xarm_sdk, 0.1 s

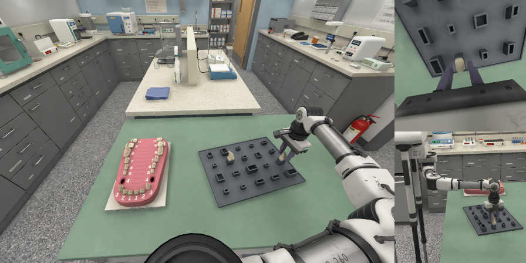R 665 -432 70, 0 0 -100, 98 20 0, 35. Base. Head -3 42. Camera 253 -5 608, 74 -5 -67, -6 -100 0
arm.set_servo_cartesian([665.3, -431.6, 69.9, 179.8, 0.2, 101.7])
arm.set_gripper_position(269)
base.move(0.0, 0.0, 0.0)
head.move(-3.5, 42.0)

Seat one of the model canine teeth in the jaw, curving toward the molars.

arm.set_servo_cartesian([665.4, -430.8, 57.2, 179.7, 0.2, 101.7])
head.move(-3.4, 42.0)
